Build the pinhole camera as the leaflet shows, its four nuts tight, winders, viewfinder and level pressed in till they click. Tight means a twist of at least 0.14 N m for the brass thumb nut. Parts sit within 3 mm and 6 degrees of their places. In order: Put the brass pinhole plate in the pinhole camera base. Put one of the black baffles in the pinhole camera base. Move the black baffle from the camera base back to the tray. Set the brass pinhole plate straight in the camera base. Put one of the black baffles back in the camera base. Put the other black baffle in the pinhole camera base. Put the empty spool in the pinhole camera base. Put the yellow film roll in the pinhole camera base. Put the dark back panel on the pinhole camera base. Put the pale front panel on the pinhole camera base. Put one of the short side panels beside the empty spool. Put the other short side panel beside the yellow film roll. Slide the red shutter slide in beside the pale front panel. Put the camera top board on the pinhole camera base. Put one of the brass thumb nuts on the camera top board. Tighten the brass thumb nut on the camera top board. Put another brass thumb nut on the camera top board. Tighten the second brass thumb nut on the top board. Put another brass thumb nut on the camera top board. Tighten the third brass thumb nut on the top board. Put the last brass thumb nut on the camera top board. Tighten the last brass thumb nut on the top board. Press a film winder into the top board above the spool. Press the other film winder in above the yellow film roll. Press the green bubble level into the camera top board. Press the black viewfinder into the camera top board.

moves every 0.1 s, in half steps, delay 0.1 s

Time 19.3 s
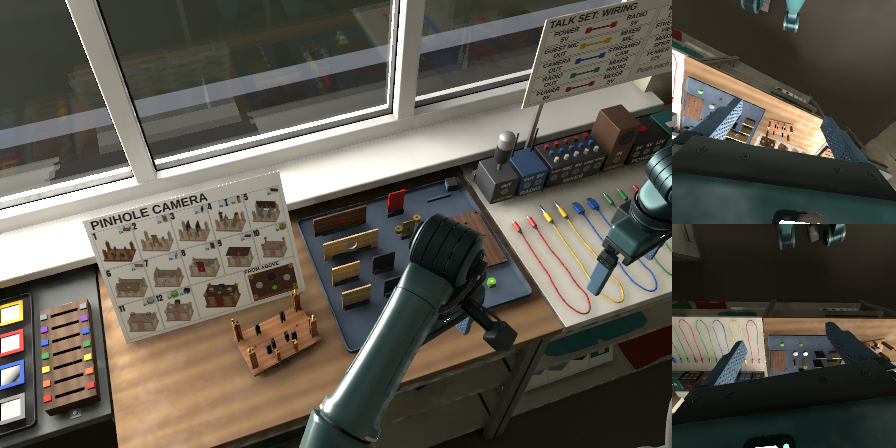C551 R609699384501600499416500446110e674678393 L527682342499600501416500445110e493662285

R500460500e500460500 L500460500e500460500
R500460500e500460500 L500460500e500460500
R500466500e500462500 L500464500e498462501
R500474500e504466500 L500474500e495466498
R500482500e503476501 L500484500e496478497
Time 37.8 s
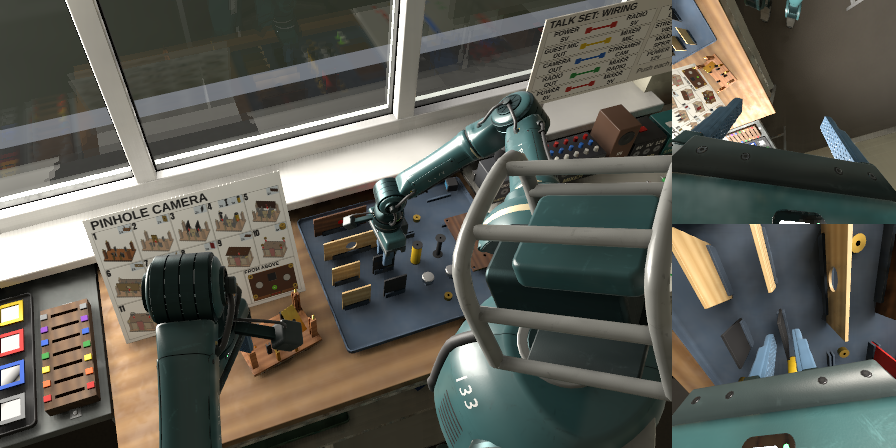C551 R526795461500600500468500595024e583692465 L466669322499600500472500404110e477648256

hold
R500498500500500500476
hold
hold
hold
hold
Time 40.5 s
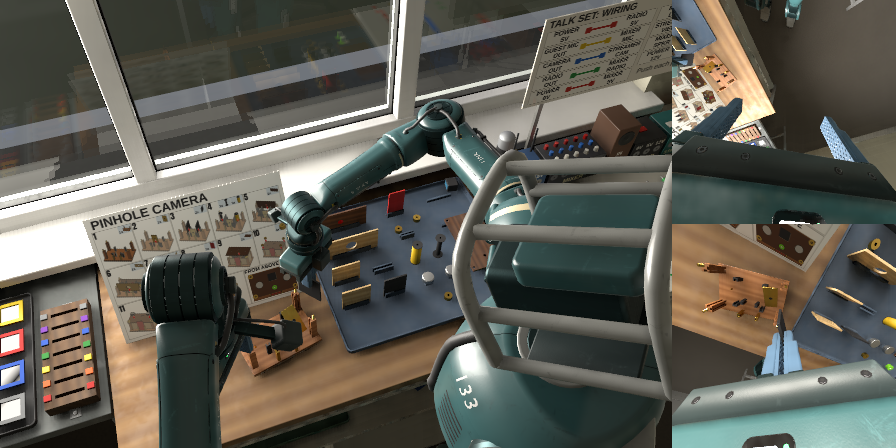C551 R480763421501600499561500579003e543692458 L466669322499600500472500404110e477648256

R421520464501538502500e422510455
R420528467501538502500
R424546469500538500500
R433560474498532501500
R457562485499520503500
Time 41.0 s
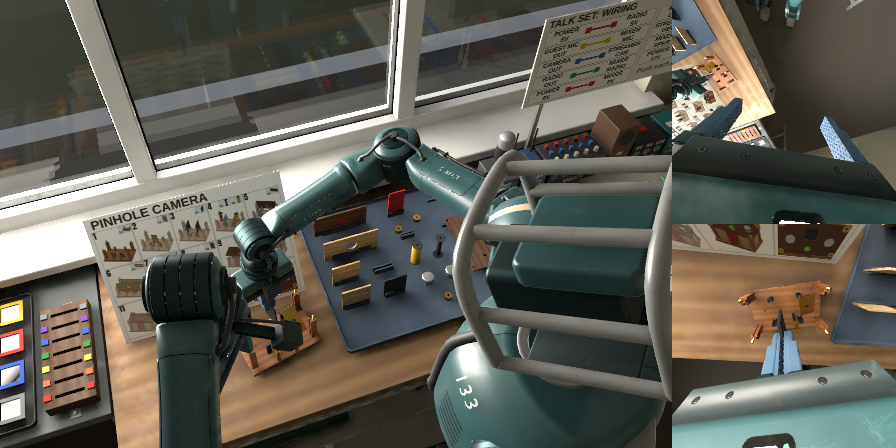C551 R461771414502600499583499556003e527696448 L466669322499600500472500404110e477648256

R481550493501508502500
R496528500501502502500
hold
hold
hold
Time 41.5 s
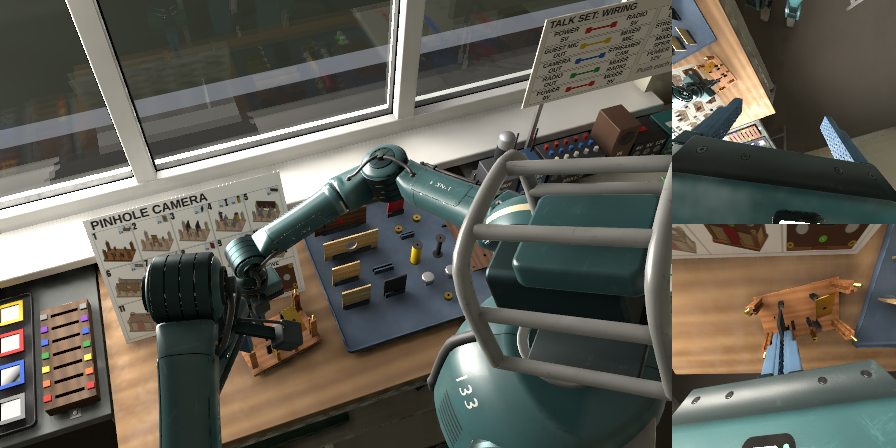C551 R457780412501600499586499551003e522702441 L466669322499600500472500404110e477648256

R500500500
R500504500
R501508502
R501510502
R500510500
R500510500
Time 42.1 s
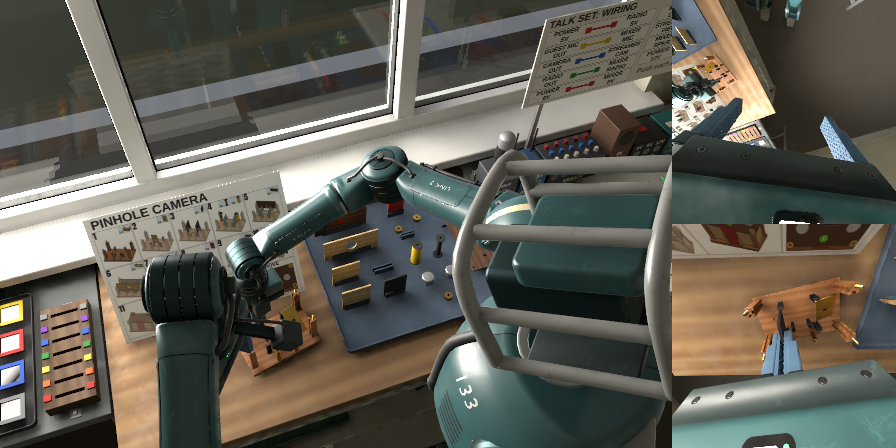C551 R457782412501600499586500551003e522703441 L466669322499600500472500404110e477648256

R500510500
R500510500
R500510500
hold
R500498500
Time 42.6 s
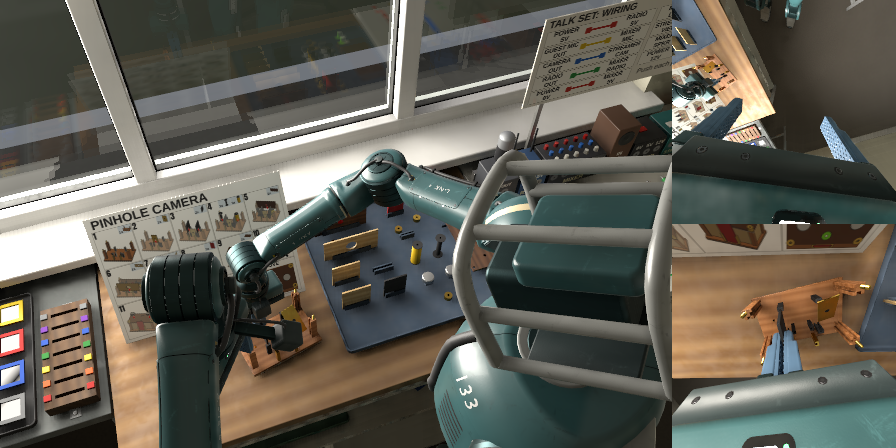C551 R457784412501600499586499551003e521704441 L466669322499600500472500404110e477648256

hold
hold
hold
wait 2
R500512500
R500526500
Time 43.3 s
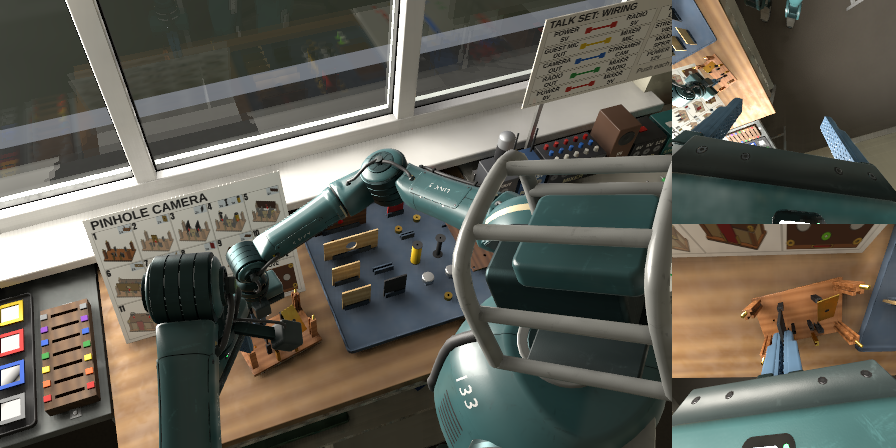C551 R457784412501600499586500551003e521704441 L466669322499600500472500404110e477648256

R500534500
R500532500
R500526500
R500518500500500500514
R500510500500500500507
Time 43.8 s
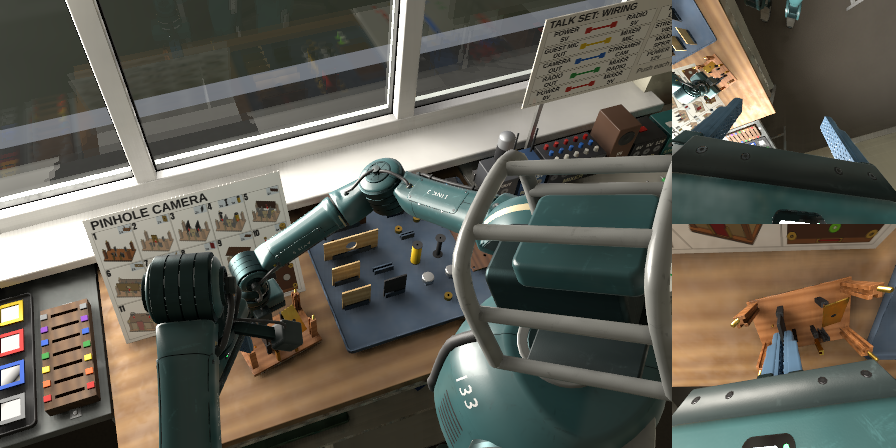C551 R457792412501600499586499551004e521708438 L466669322499600500472500404110e477648256

hold
hold
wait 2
R500480500
R504460503
R517454508500492500500
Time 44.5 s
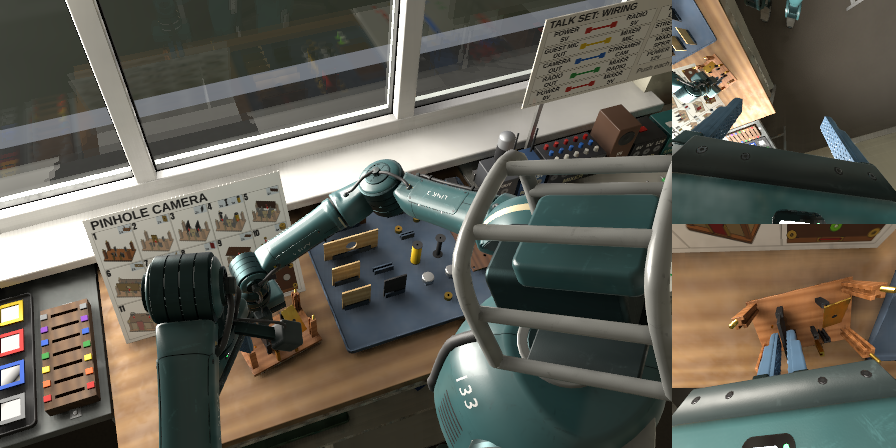C551 R457791412501600499586499551010e521708439 L466669322499600500472500404110e477648256

R534458517500482500514
R553470524500472500500
R565480529500466500500
R570488531500464500500
R570492531500462500500
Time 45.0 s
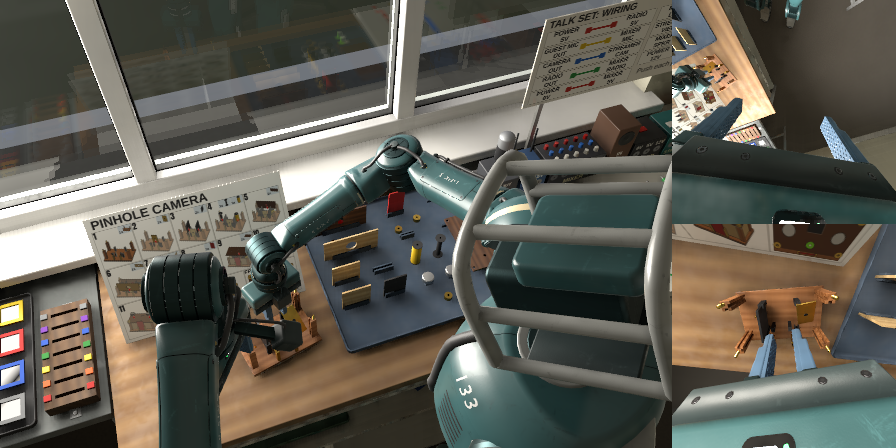C551 R468782417501600500575500566024e530701449 L466669322499600500472500404110e477648256

R568496532502462499500
R568498532501464497500
R568500532499464498500
R570500531500462500500
R570502531500462500500
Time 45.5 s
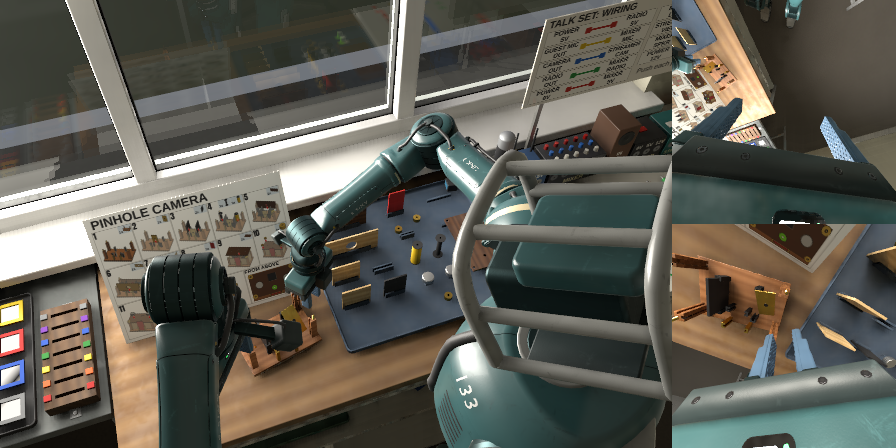C551 R486780425501600500548500588024e547698459 L466669322499600500472500404110e477648256

R570504531500464500500
R570504531499464498500
R568504532500464500500
R568506532500464500500
R570508531502464499500
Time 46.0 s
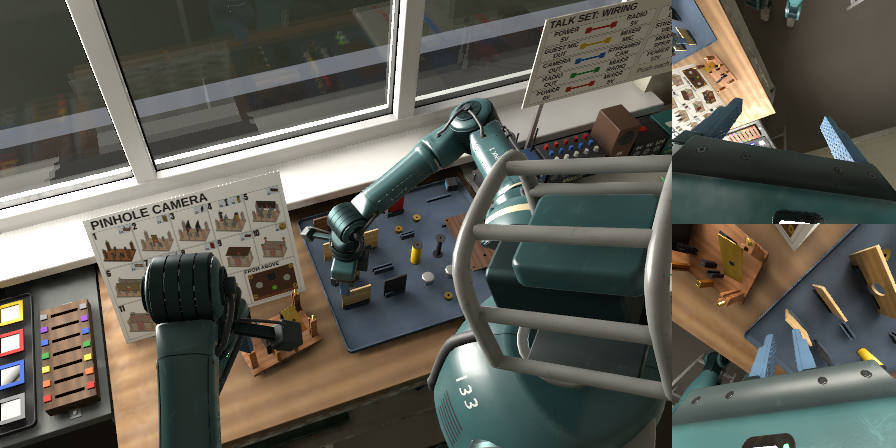C551 R507781434500600500512500599024e569694465 L466669322499600500472500404110e477648256

R570508531502462499500
R567508530500462500500
R565510531500464500500
R562512528500468500500
R550514523499474498500
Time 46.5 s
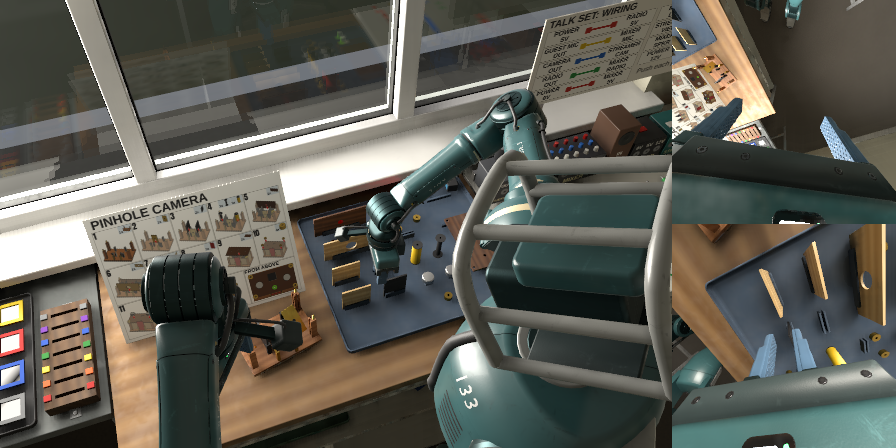C551 R524783442500600500481500598024e584690465 L466669322499600500472500404110e477648256

R534512515500482500500
R517508508500490500500
hold
hold
R498512501500502500500
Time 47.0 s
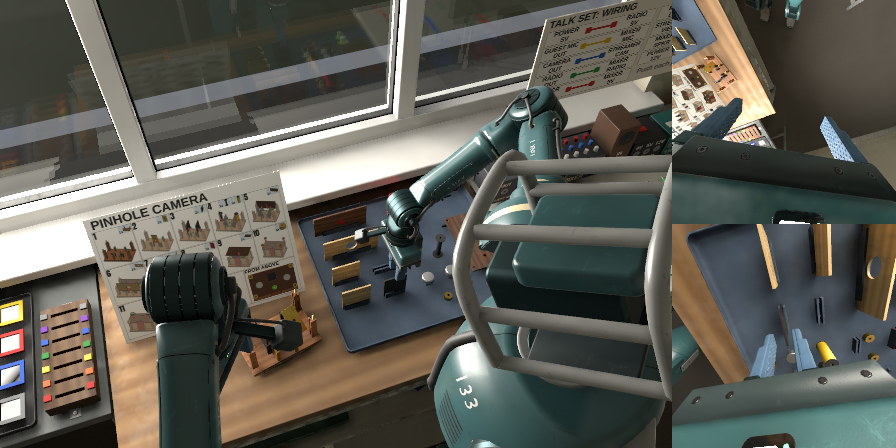C551 R532785445500600500467500594024e590688464 L466669322499600500472500404110e477648256

R498524501
R500530500500502500500
R500530500
R500528500
R500524500
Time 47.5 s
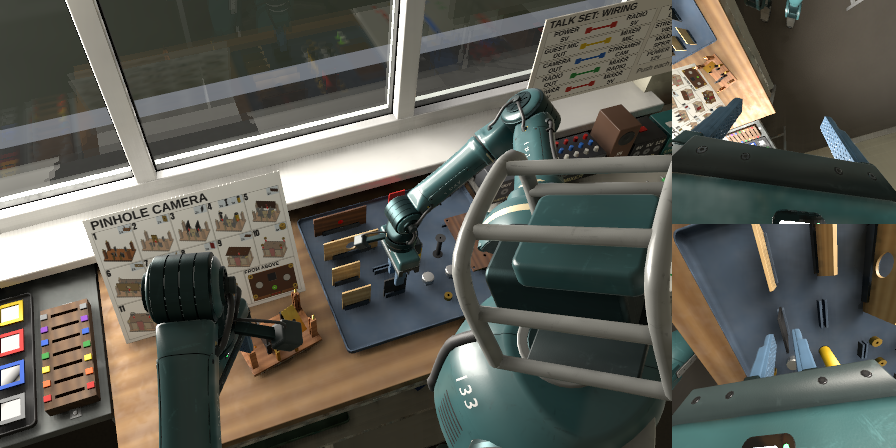C551 R531791445500600500468500595024e587690464 L466669322499600500472500404110e477648256

R500516500
hold
hold
R500498500500500500476
hold
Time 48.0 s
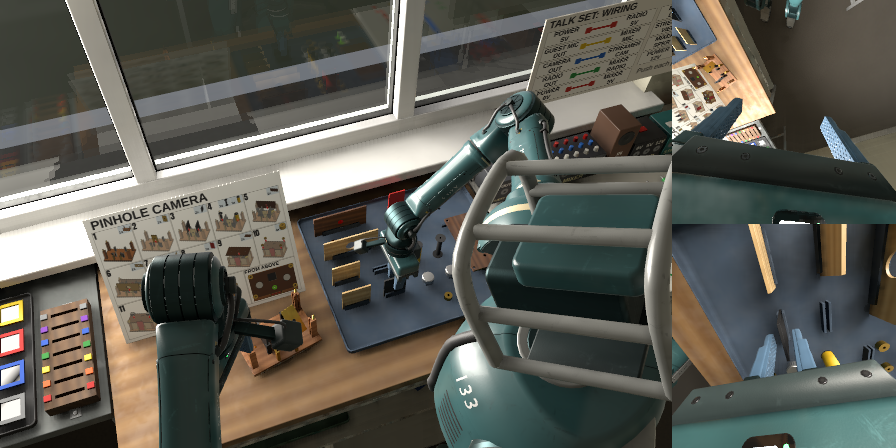C551 R531794445500600500468500595024e585691464 L466669322499600500472500404110e477648256

hold
hold
hold
hold
R500480500
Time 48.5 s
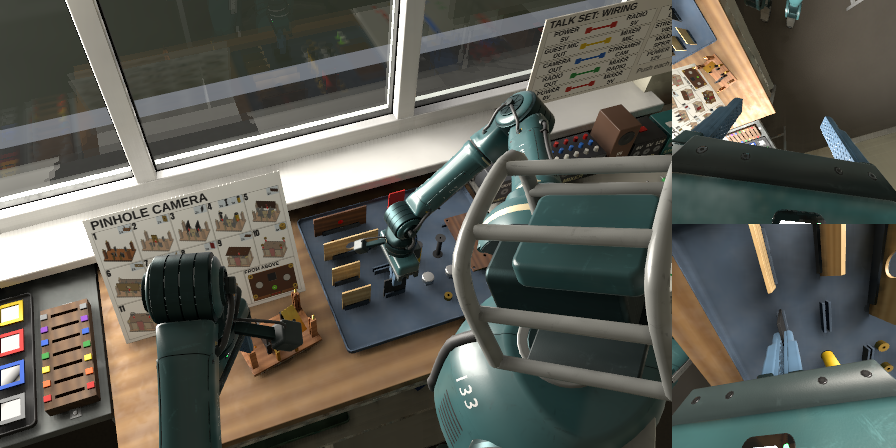C551 R531794445500600500468500595003e585691464 L466669322499600500472500404110e477648256

R496458502500502500500
R478444506500512500500
R457442511502522499500
R439448511499530498500
R428456512500536500500e454502506
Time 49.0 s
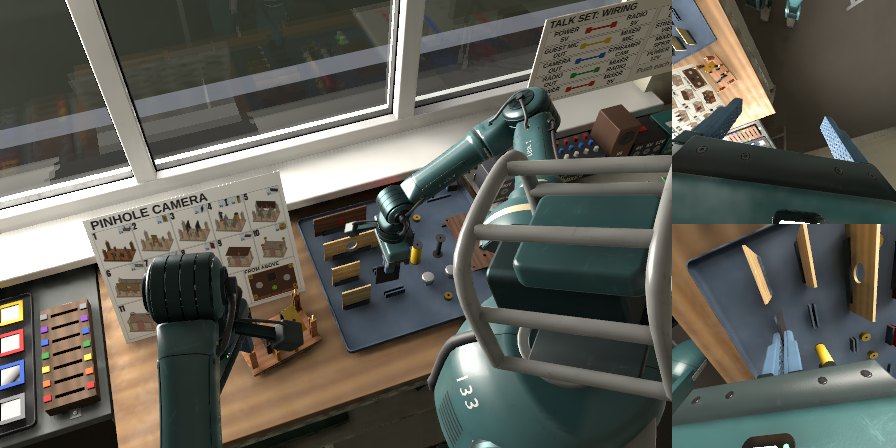C551 R525782447500600500479500598003e588689464 L466669322499600500472500404110e477648256

R425462511500538500500e447500505
R427466510500538500500
R431472504500538500500
R430474497502538499500
R434478491502538499500
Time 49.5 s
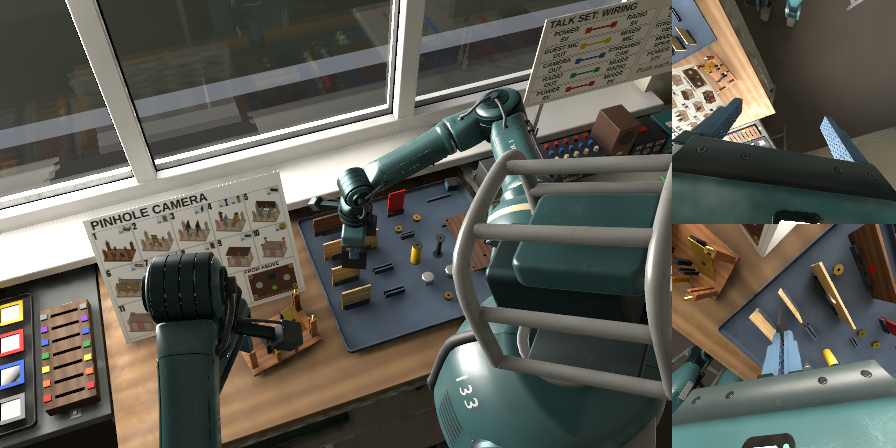C551 R506773449500600500514500599003e574690465 L466669322499600500472500404110e477648256

R438480485500538500500
R441482479501536502500
R444484471501536502500
R445486464500538500500e441496488
R449490458500538500500e442498485
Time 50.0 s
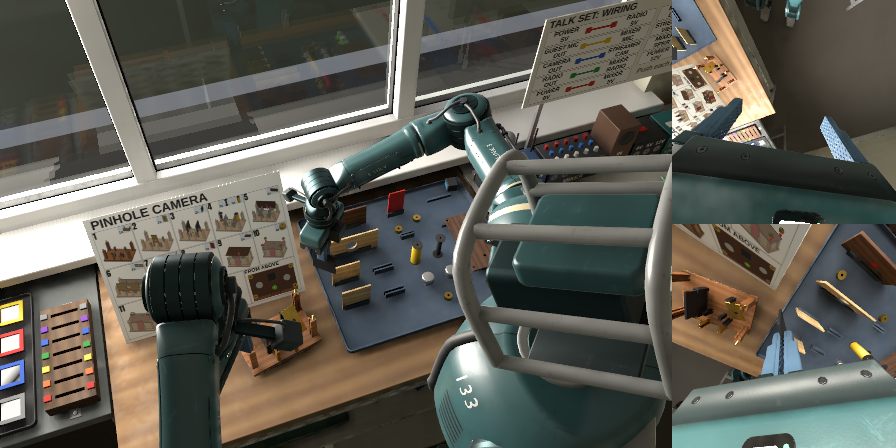C551 R488768442501600500550499586003e556691463 L466669322499600500472500404110e477648256

R451494452500538500500
R454500449498538501500
R455506442498538501500
R459514440500536500500
R461530441500534500500
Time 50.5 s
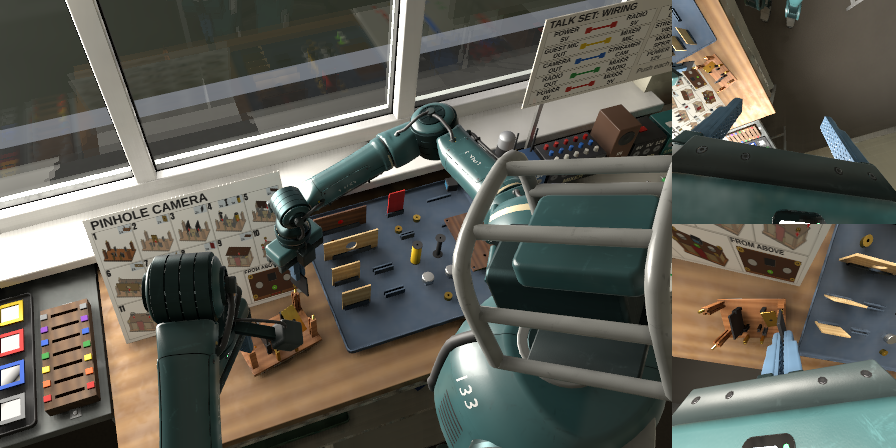C551 R477768430501600500575499566003e544693459 L466669322499600500472500404110e477648256

R466546445500532500500
R479550465500520500500
R491544485
R499526498498502501500
R500510500
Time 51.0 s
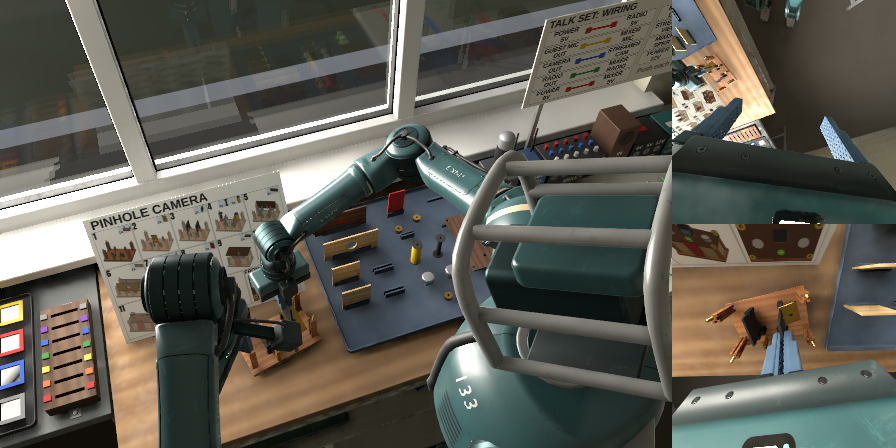C551 R471779420502600500586498551003e533699452 L466669322499600500472500404110e477648256

hold
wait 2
R498504501501500502500
R498508501
R500510500
R500508500
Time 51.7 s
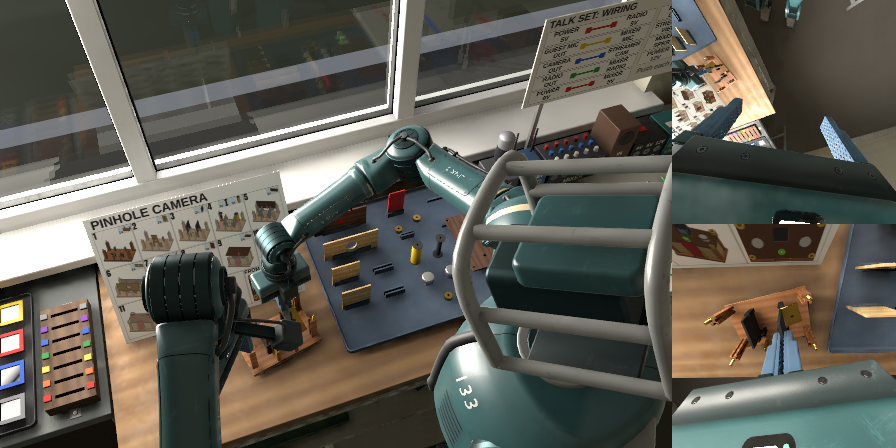C551 R471781420501600500586499551003e533700451 L466669322499600500472500404110e477648256

R500508500
R500510500
R500510500
R500500500
hold
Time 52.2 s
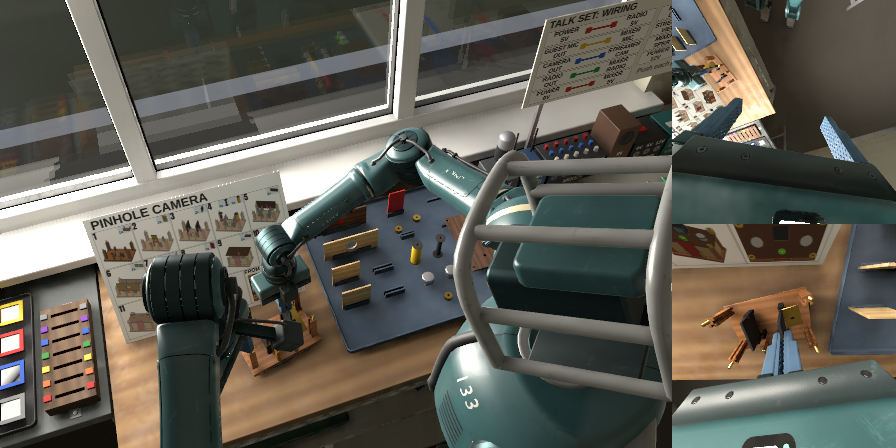C551 R470782420501600500586499551003e533701451 L466669322499600500472500404110e477648256

hold
hold
hold
hold
R502494499
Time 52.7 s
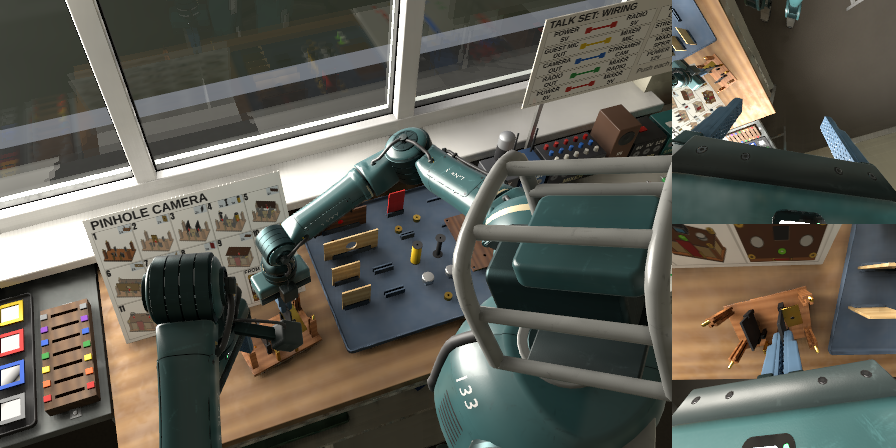C551 R470782420501600500586499551003e533701451 L466669322499600500472500404110e477648256

R502488499
R500488500501500502500
hold
hold
hold
R500504500
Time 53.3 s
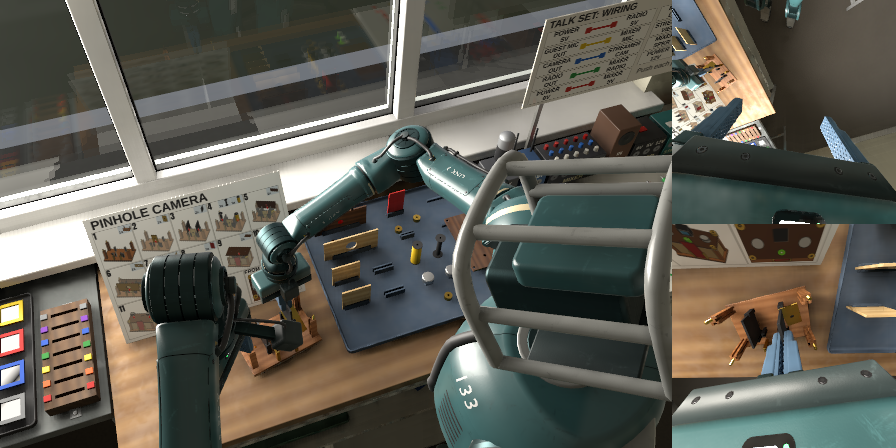C551 R471780420500600500586500551003e533700452 L466669322499600500472500404110e477648256

R499508498
R499510498
R498510501
R501512502
R500500500
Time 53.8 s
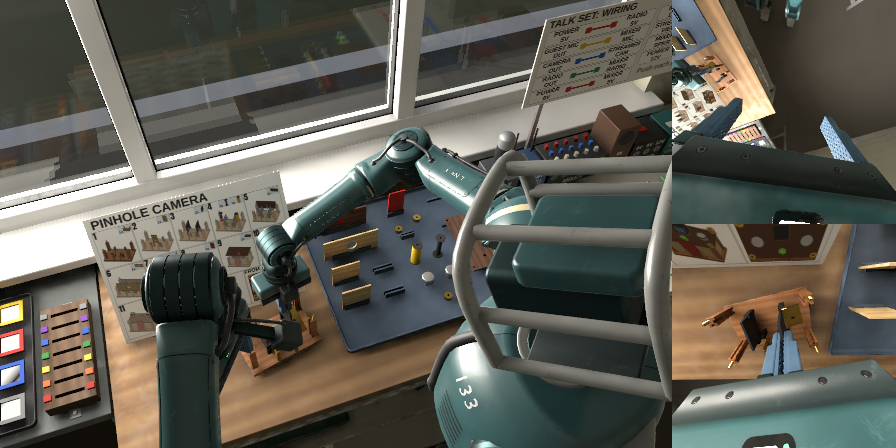C551 R470782420500600500586500551003e533701451 L466669322499600500472500404110e477648256

hold
hold
hold
hold
hold
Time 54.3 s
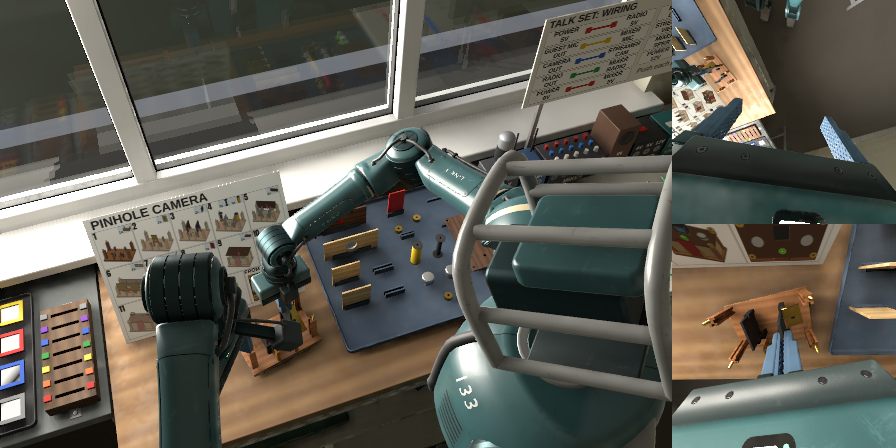C551 R470782420500600500586500551003e533701451 L466669322499600500472500404110e477648256

hold
hold
R501500502499500498500
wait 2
R500502500
hold
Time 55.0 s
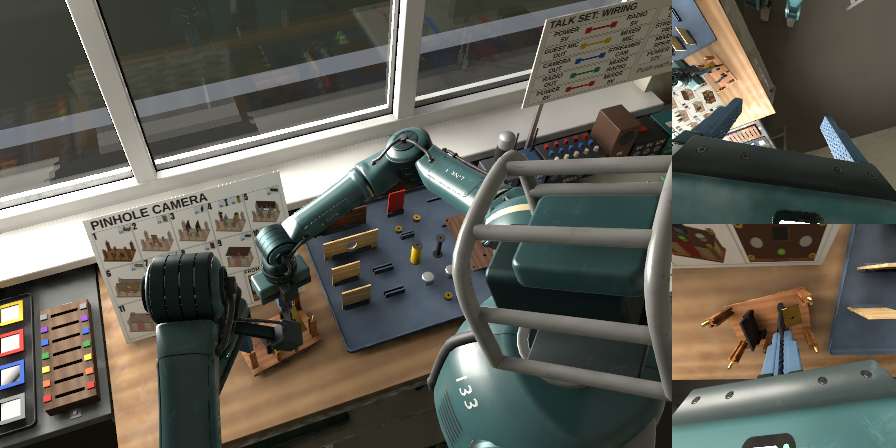C551 R471782421501600500586499551003e533701451 L466669322499600500472500404110e477648256

hold
hold
R501506497
R501508497
R500500500500500500500
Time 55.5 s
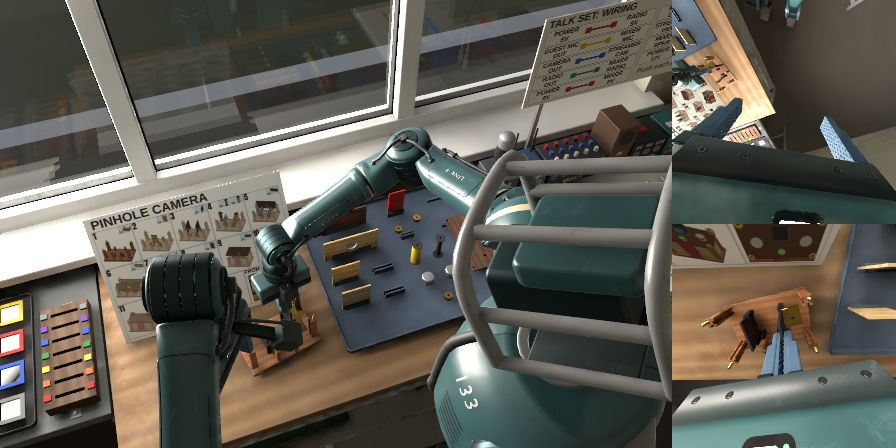C551 R471782420501600500586499551003e533701451 L466669322499600500472500404110e477648256

hold
hold
hold
hold
hold
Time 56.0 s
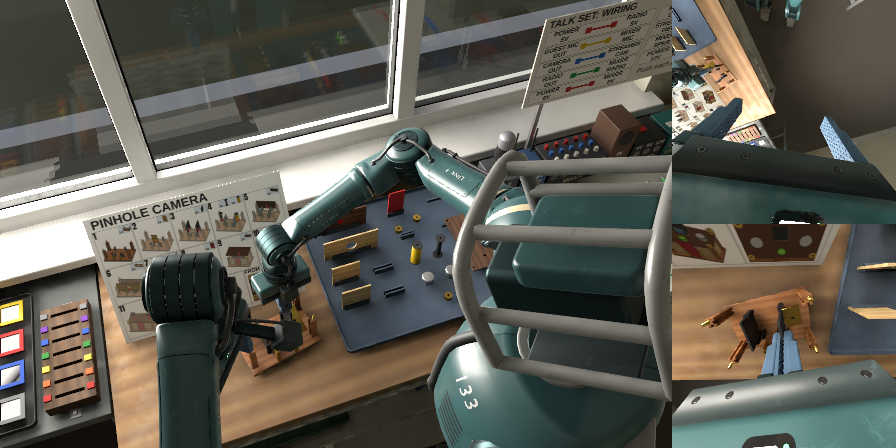C551 R471782420501600500586499551003e533701451 L466669322499600500472500404110e477648256

hold
hold
hold
R499502498
hold
R499502498
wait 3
R502506499
R502508499
R502510499
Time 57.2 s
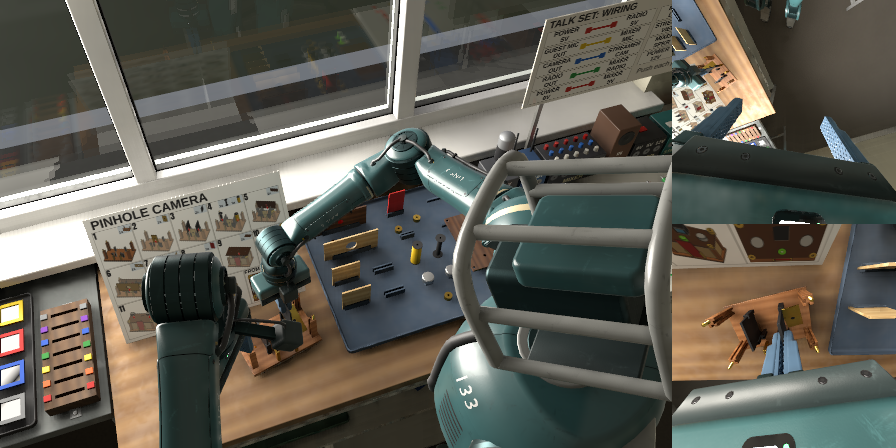C551 R470782420501600501586499550003e533701451 L466669322499600500472500404110e477648256

R500500500
hold
hold
hold
hold
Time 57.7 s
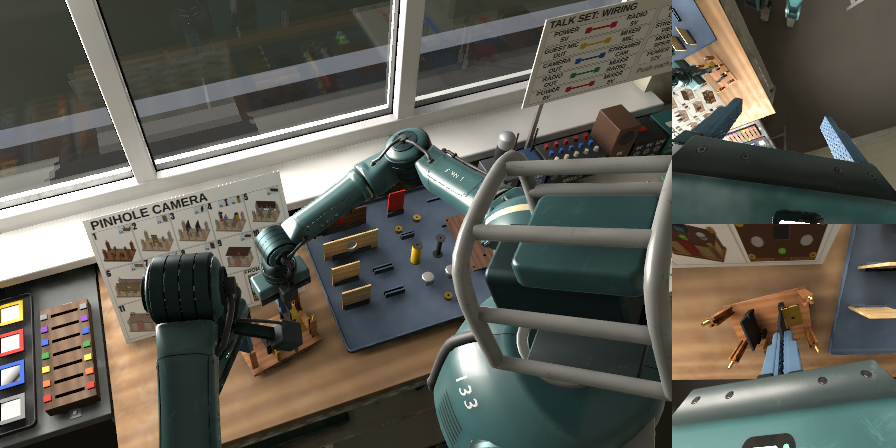C551 R470782420501600500586499551003e533701451 L466669322499600500472500404110e477648256

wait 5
R500502500
hold
hold
R500504500
R501506502
R501508502
R501510502
R500500500
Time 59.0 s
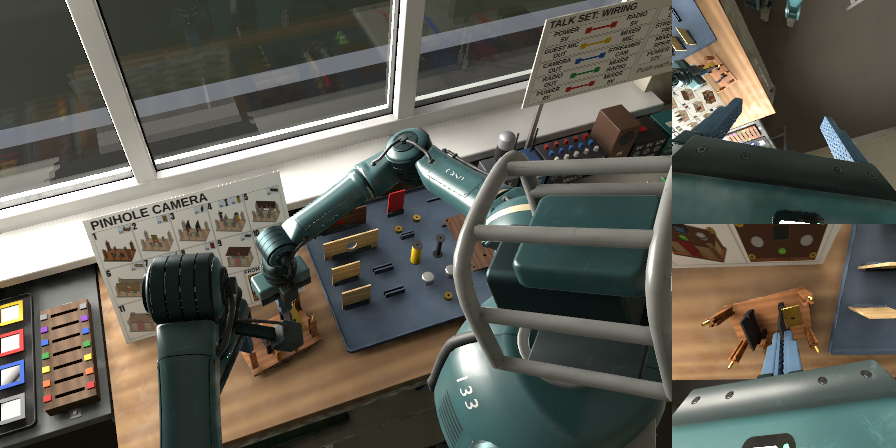C551 R470782420500600500586500551003e533701451 L466669322499600500472500404110e477648256

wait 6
R500502500
hold
R501502502
hold
R499502503
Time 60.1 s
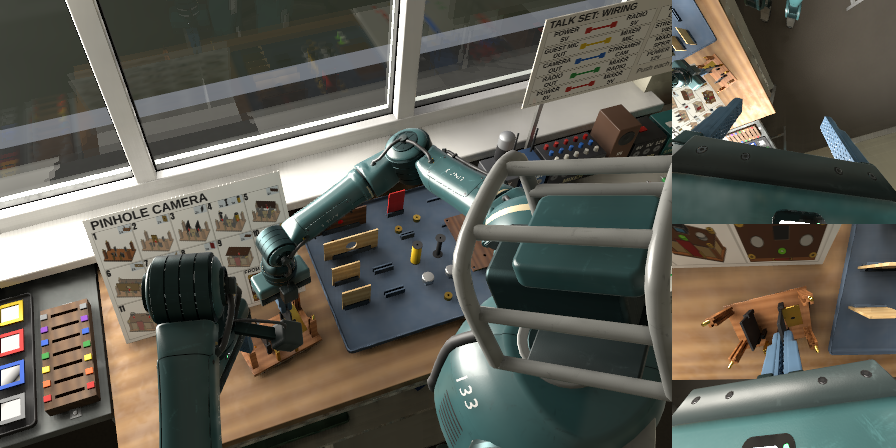C551 R471782420501600500586499551003e533701451 L466669322499600500472500404110e477648256

R499504503
hold
hold
R500506500
R502510499
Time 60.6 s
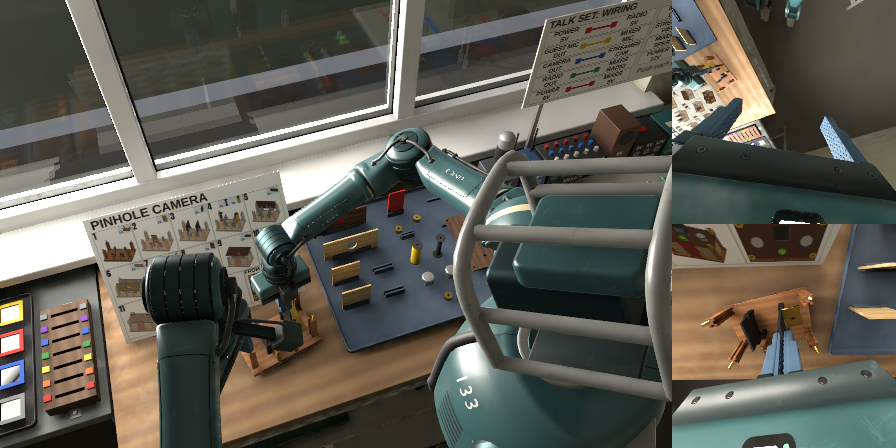C551 R470782420501600500586499551003e533701451 L466669322499600500472500404110e477648256

R502512499
R500500500
hold
hold
hold
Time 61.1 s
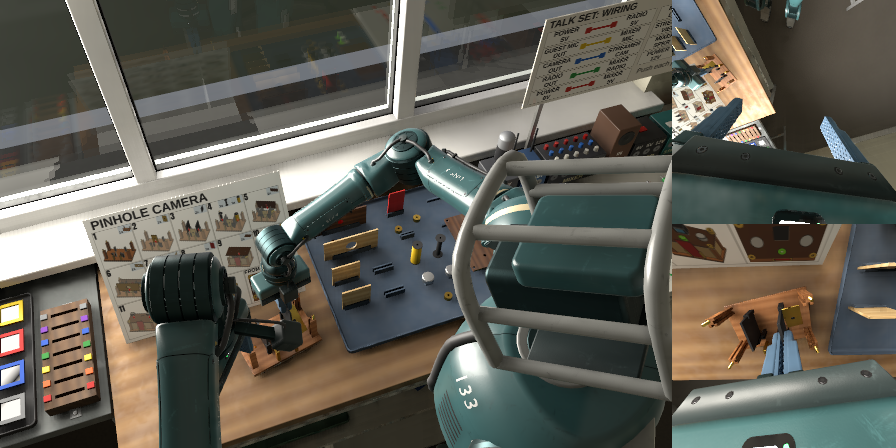C551 R470782420501600500586499551003e533701451 L466669322499600500472500404110e477648256

hold
hold
R500494500
R500488500
R500490500498500501500
hold
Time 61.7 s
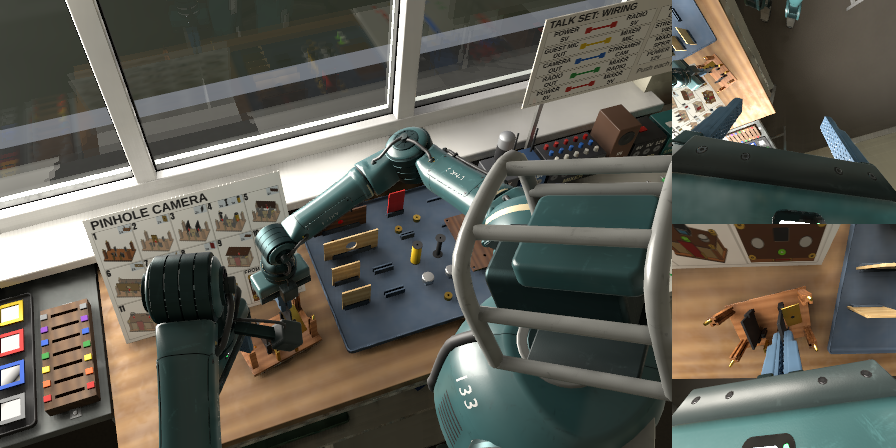C551 R470781420501600500586499551003e533701451 L466669322499600500472500404110e477648256

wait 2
R500502500
R500506500
R500510500
R502512499
R502512499
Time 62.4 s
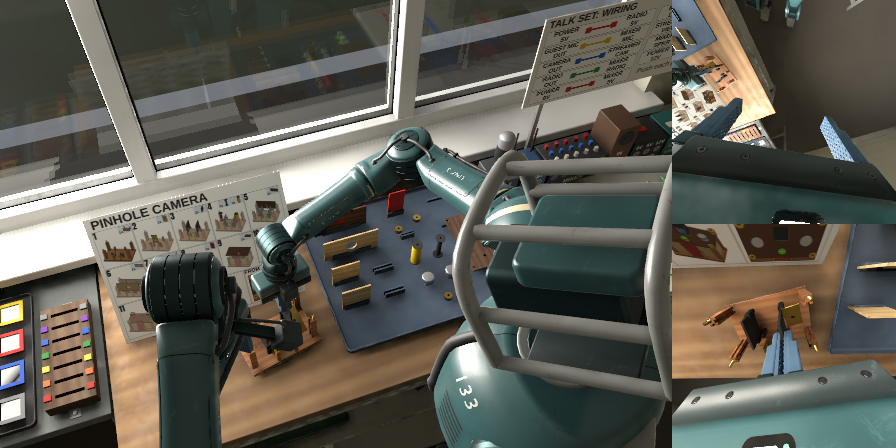C551 R471782420501600499586500551003e533701451 L466669322499600500472500404110e477648256

R500500500
hold
hold
hold
hold
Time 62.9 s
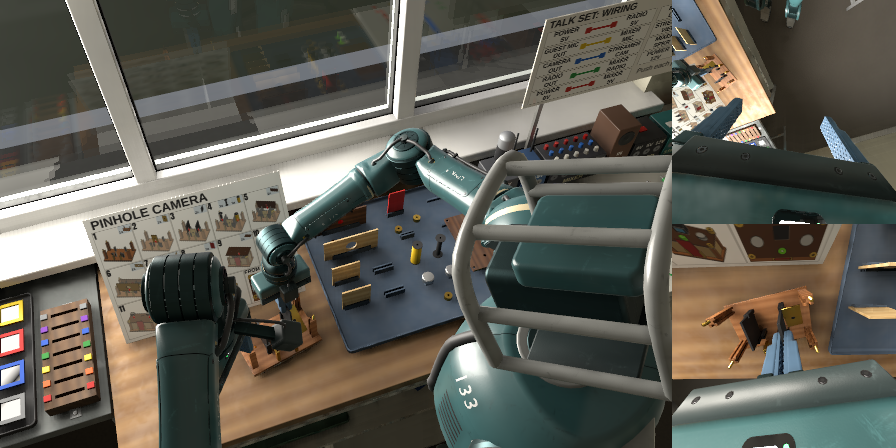C551 R470782420501600499586500551003e533701451 L466669322499600500472500404110e477648256

hold
R503478501
R507454501500496500500
R522436510500486500500
R539434517500476500500
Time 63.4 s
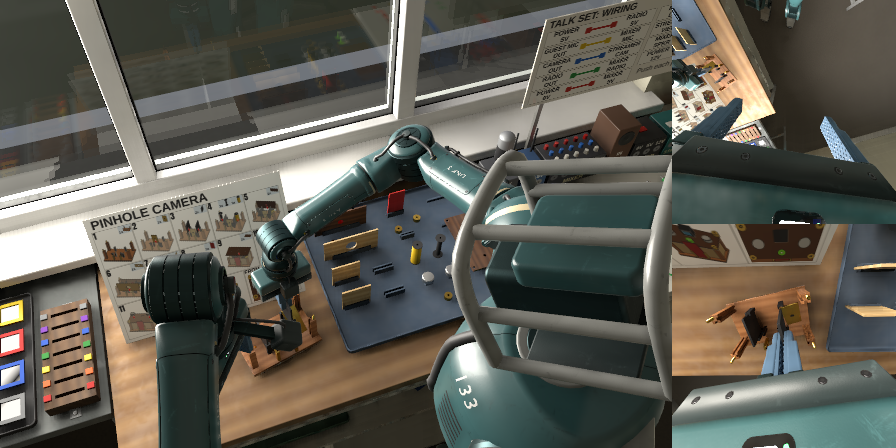C551 R471777420500600499586500552003e535699453 L466669322499600500472500404110e477648256

R550446523500468500500
R556464525501464497500
R558478524501462497500
R558486524500462500500
R558492524500464500500
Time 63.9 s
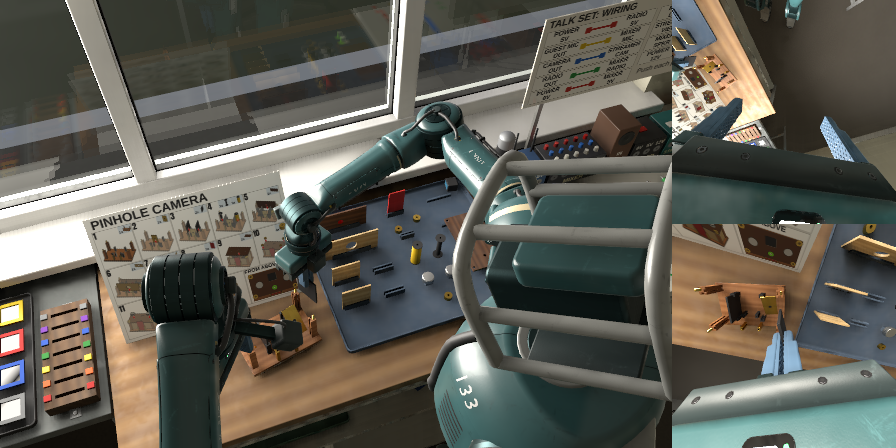C551 R484765426501600500567500574003e548693460 L466669322499600500472500404110e477648256

R558496524500464500500
R558500524500462500500
R556504525500462500500
R556508525502464499500
R558510524502464499500
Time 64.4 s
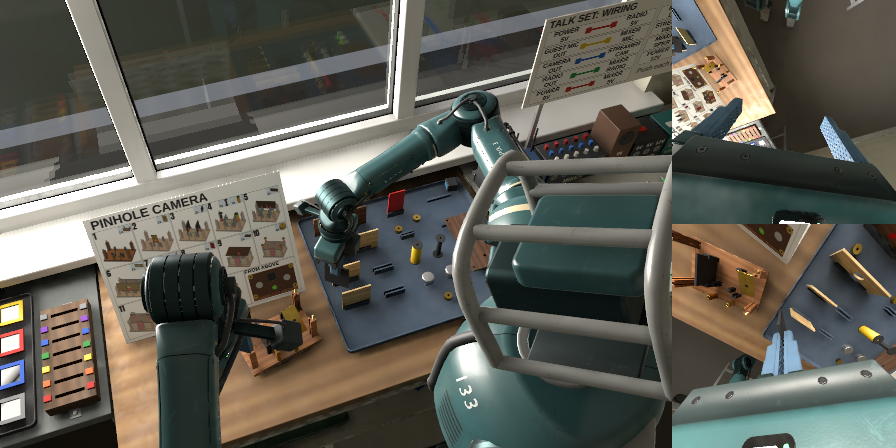C551 R501764433500600500534500594003e568690465 L466669322499600500472500404110e477648256

R558514524499464498500
R558518524499462498500
R558522524500462500500
R558526524500464500500
R558532524500464500500
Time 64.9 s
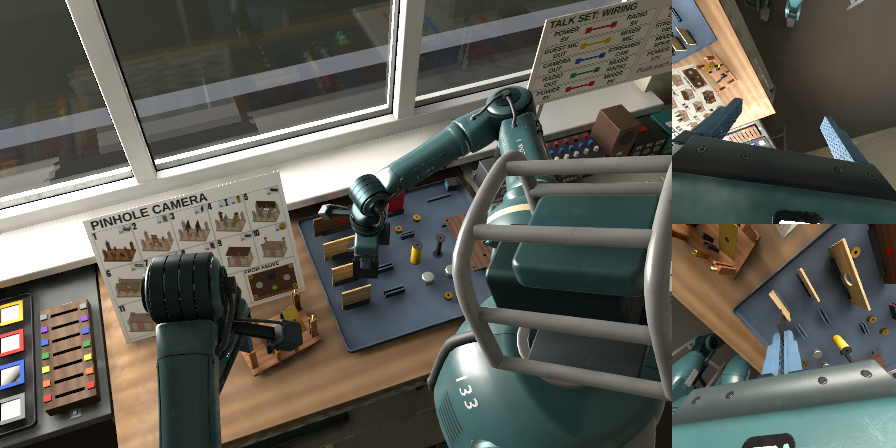C551 R515768438500600500504500600003e581689465 L466669322499600500472500404110e477648256

R556542525500464500500
R552556522500464500500
R547568520500470500500
R530562512500480500500
R513548505
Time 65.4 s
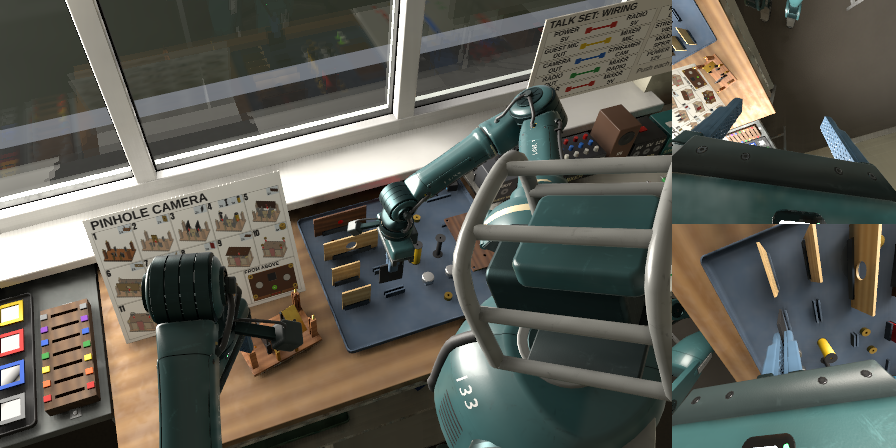C551 R530781444500600500472501596003e591688464 L466669322499600500472500404110e477648256

R503526501
R500508500
hold
R500500500
hold
R500504500
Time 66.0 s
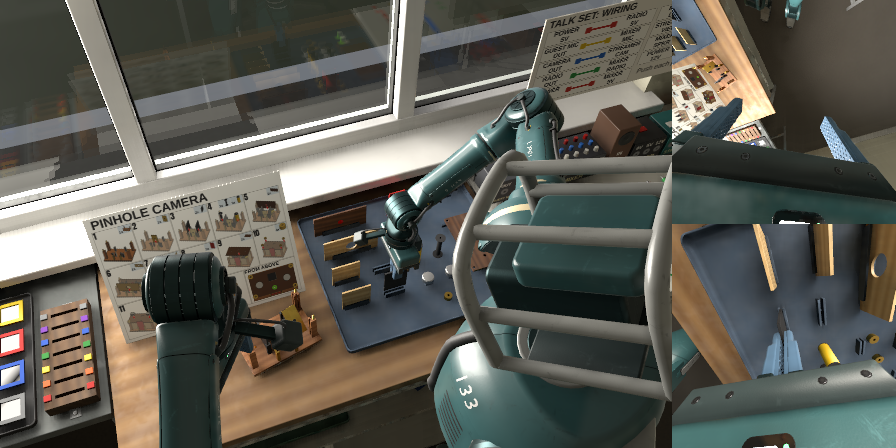C551 R531788445500600500469500595003e589689464 L466669322499600500472500404110e477648256

R500508500501498502500
R501510502
R501508502
R500508500
R499510498
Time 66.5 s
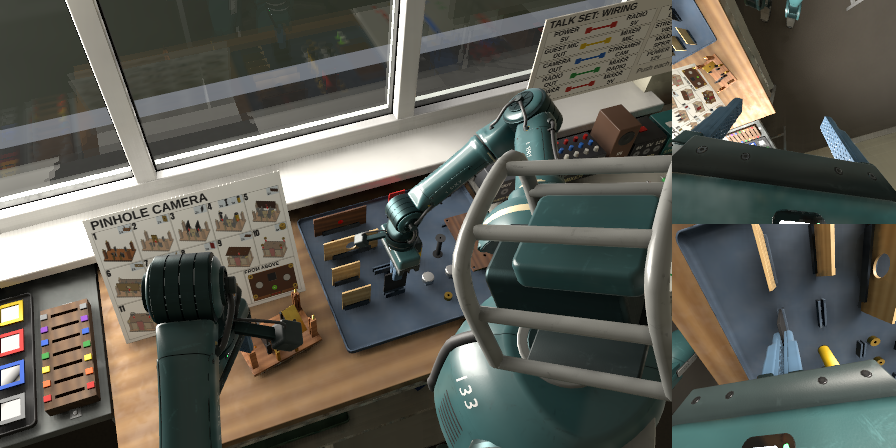C551 R531789445499600500468500595003e588689464 L466669322499600500472500404110e477648256

R500510500
R500508500
R500504500
hold
hold
R500504500
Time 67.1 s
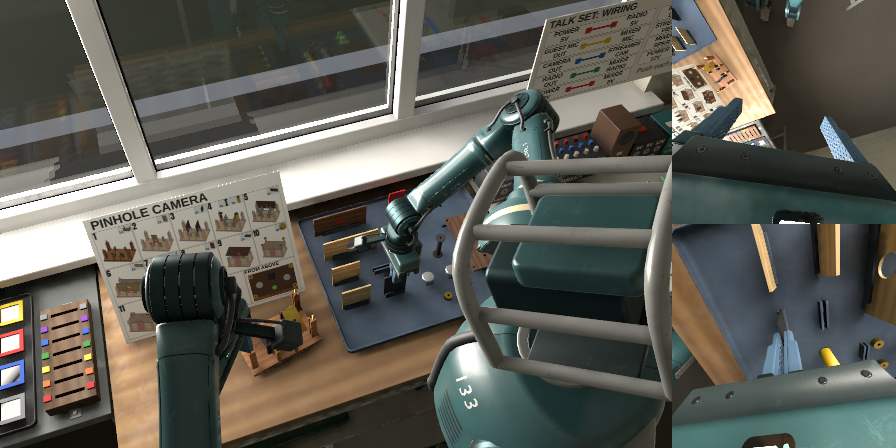C551 R531791445499600500468500595003e587690464 L466669322499600500472500404110e477648256

R500510500
R500512500
R500512500500500500514
R500508500500500500507
hold
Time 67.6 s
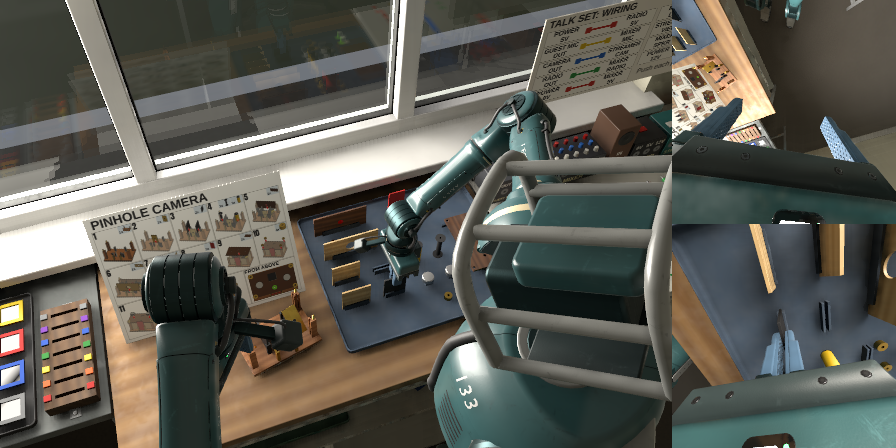C551 R531794445499600500468500595010e586691464 L466669322499600500472500404110e477648256

hold
hold
hold
hold
hold
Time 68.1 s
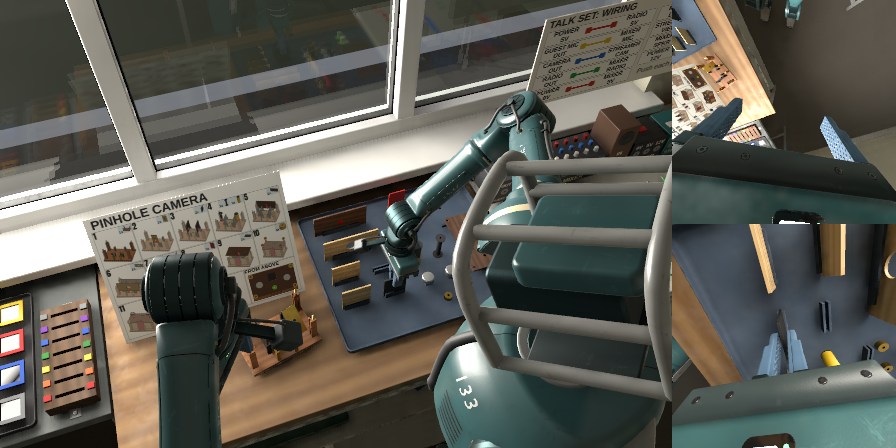C551 R531794445499600500468500595010e586691464 L466669322499600500472500404110e477648256

hold
hold
R500480500
R497460499500502500500
R482458491500510500500
R463466482500520500514
